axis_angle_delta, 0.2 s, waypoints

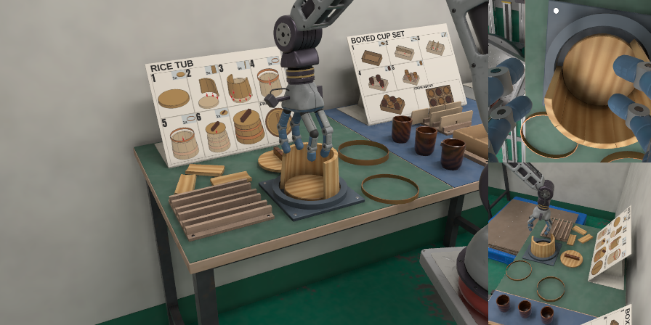R 571 -377 141, -5 15 -99, 48 -86 -15, 72, tips 18 -44 147, 18 43 147, -18 43 147, -18 -43 147. Camera 723 543 562, -1 -90 -44, -100 4 -5

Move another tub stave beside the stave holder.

position: 5.2 -2.0 1.8; rotation: 0.02 -0.65 -0.76 7.3; gripper: 9.1; thumb: 0.0 -1.1 0.0; index: 0.0 1.2 0.0; middle: 0.0 1.3 0.0; ring: 0.0 -1.2 0.0
